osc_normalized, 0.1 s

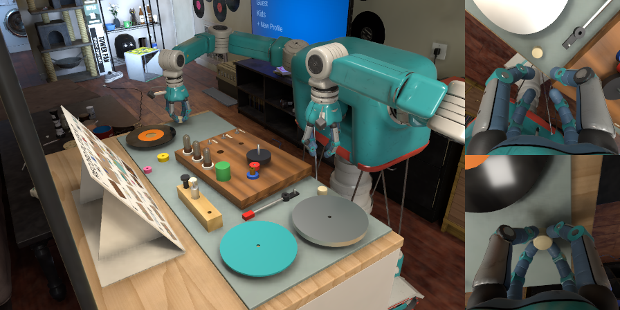R 511 -355 35, 1 0 -100, -74 -68 0, 19, tips 0 -15 122, 16 0 122, 0 17 122, -17 0 123. L 325 240 137, 0 0 -100, 100 9 0, 32, tips 0 23 123, 22 0 123, 0 -22 123, -23 0 123. Base. Camera 823 894 584, -33 -81 -49, -91 41 -6

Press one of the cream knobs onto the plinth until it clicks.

[-0.033, 0.120, 0.047, 0.000, -0.002, -0.068, 0.92, 0.000, 0.000, 0.000, 0.000, 0.000, 0.000, 0.000, 0.000, 0.000, 0.000, 0.000, 0.000, 0.000, 0.000, 0.000, 0.000, 0.000, 0.000, 0.49, 0.000, 0.000, 0.000, 0.000, 0.000, 0.000, 0.000, 0.000, 0.000, 0.000, 0.000, 0.000, 0.000, 0.000, 0.000]
